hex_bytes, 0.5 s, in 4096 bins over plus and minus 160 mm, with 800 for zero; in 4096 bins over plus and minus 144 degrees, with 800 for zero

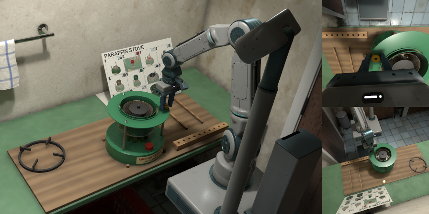R 142 1009 1431, 0 100 -1, -75 -1 -66, 32. Base. Camera 1253, 7 58 81, 99 -12 0

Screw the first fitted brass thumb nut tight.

800800800800800800CE8800800800
